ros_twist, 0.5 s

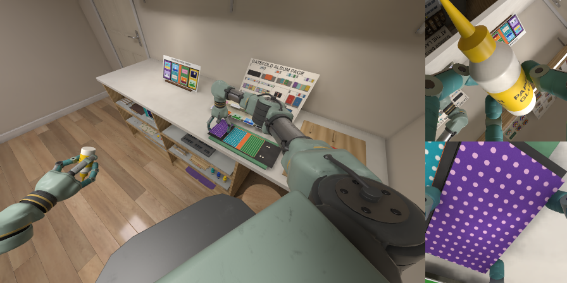R 627 -372 31, 0 -1 -100, 91 42 0, 107, tips 0 -66 147, 51 31 147, -51 30 147. L 541 207 191, 81 -51 -29, 58 78 25, 34, tips 0 35 147, 19 -9 145, -15 -12 144. Base. Head -29 49. Camera 95 -37 612, 58 -32 -75, -48 -88 0

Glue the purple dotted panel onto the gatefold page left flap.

right_twist: {linear: {x: 0.000, y: 0.000, z: 0.000}, angular: {x: 0.00, y: 0.00, z: 0.00}}
right_gripper: {position: 0.125}
right_thumb: {thumb_x: 0.000, thumb_y: -0.012, thumb_z: -0.001}
right_index: {index_x: 0.021, index_y: 0.011, index_z: 0.000}
right_middle: {middle_x: -0.024, middle_y: 0.013, middle_z: 0.000}
left_twist: {linear: {x: 0.000, y: 0.000, z: 0.000}, angular: {x: 0.00, y: 0.00, z: 0.00}}
left_gripper: {position: 0.019}
left_thumb: {thumb_x: 0.000, thumb_y: 0.000, thumb_z: 0.000}
left_index: {index_x: 0.000, index_y: 0.000, index_z: 0.000}
left_middle: {middle_x: 0.000, middle_y: 0.000, middle_z: 0.000}
cmd_vel: {linear: {x: 0.000, y: 0.000}, angular: {z: 0.000}}
head: {pan: 0.00, tilt: 0.00}
